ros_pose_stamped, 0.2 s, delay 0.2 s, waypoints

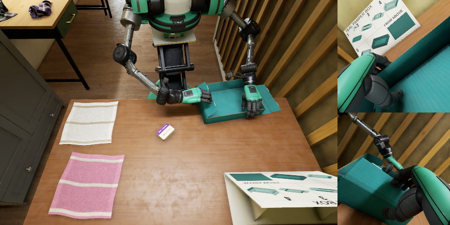R 565 38 86, -1 58 -82, 0 82 58, 57, tips 15 11 125, 21 83 126, 3 83 125, -12 83 122, -27 84 109. L 630 270 26, 41 -7 -91, -90 12 -41, 42, tips 16 -23 123, 20 -82 125, 4 -79 125, -12 -75 122, -27 -89 109. Base. Camera 1051 -212 774, -54 9 -84, 17 99 0
right_pose: {position: {x: 0.5646, y: 0.0378, z: 0.0861}, orientation: {x: 0.003, y: -0.953, z: -0.303, w: 0.004}}
right_gripper: {position: 0.0565}
right_thumb: {thumb_x: 0.0151, thumb_y: 0.0114, thumb_z: 0.1247}
right_index: {index_x: 0.0214, index_y: 0.0827, index_z: 0.1255}
right_middle: {middle_x: 0.0035, middle_y: 0.0831, middle_z: 0.1254}
right_ring: {ring_x: -0.0122, ring_y: 0.0826, ring_z: 0.1216}
right_little: {little_x: -0.0275, little_y: 0.0844, little_z: 0.1089}
left_pose: {position: {x: 0.6298, y: 0.2702, z: 0.0258}, orientation: {x: -0.644, y: 0.735, z: -0.163, w: 0.133}}
left_gripper: {position: 0.0423}
left_thumb: {thumb_x: 0.0157, thumb_y: -0.0232, thumb_z: 0.1229}
left_index: {index_x: 0.0204, index_y: -0.0823, index_z: 0.1249}
left_middle: {middle_x: 0.0042, middle_y: -0.0787, middle_z: 0.1248}
left_ring: {ring_x: -0.0122, ring_y: -0.0751, ring_z: 0.1217}
left_little: {little_x: -0.0270, little_y: -0.0885, little_z: 0.1093}
base: {forward: 0.0000, left: 0.0000, turn_left: 0.000}

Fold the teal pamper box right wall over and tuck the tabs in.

right_pose: {position: {x: 0.5626, y: 0.0467, z: 0.0760}, orientation: {x: 0.010, y: -0.961, z: -0.275, w: 0.008}}
right_gripper: {position: 0.0600}
right_thumb: {thumb_x: 0.0154, thumb_y: 0.0113, thumb_z: 0.1244}
right_index: {index_x: 0.0218, index_y: 0.0861, index_z: 0.1256}
right_middle: {middle_x: 0.0044, middle_y: 0.0833, middle_z: 0.1256}
right_ring: {ring_x: -0.0122, ring_y: 0.0836, ring_z: 0.1216}
right_little: {little_x: -0.0275, little_y: 0.0854, little_z: 0.1089}
left_pose: {position: {x: 0.6291, y: 0.2718, z: 0.0140}, orientation: {x: -0.648, y: 0.733, z: -0.160, w: 0.132}}
left_gripper: {position: 0.0495}
left_thumb: {thumb_x: 0.0155, thumb_y: -0.0147, thumb_z: 0.1242}
left_index: {index_x: 0.0206, index_y: -0.0800, index_z: 0.1249}
left_middle: {middle_x: 0.0042, middle_y: -0.0788, middle_z: 0.1247}
left_ring: {ring_x: -0.0122, ring_y: -0.0744, ring_z: 0.1216}
left_little: {little_x: -0.0276, little_y: -0.0900, little_z: 0.1088}
base: {forward: -0.0006, left: 0.0002, turn_left: 0.000}
